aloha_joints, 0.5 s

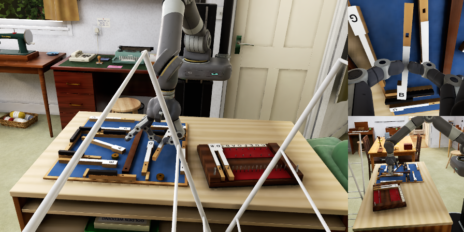R joints 20 47 15 82 -34 62 85, 685 -130 67, -1 -5 -100, -19 -98 5, 5, tips 0 -15 158, 30 119 162, 0 12 161, -30 113 166. Torso joints 787. Base. Camera 1553 -66 570, -91 -3 -42, -4 100 3
[0.356, 0.829, 0.261, 1.438, -0.592, 1.073, 1.487, 0.03, 0.000, -0.015, 0.158, 0.030, 0.119, 0.162, 0.000, 0.012, 0.161, -0.030, 0.113, 0.166, 0.787, 0.000, 0.000, 0.000]

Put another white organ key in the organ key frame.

[0.283, 0.799, 0.310, 1.417, -0.624, 1.151, 1.479, 0.00, 0.000, -0.010, 0.155, 0.030, 0.126, 0.156, 0.000, 0.003, 0.156, -0.030, 0.125, 0.156, 0.787, 0.000, 0.000, 0.000]
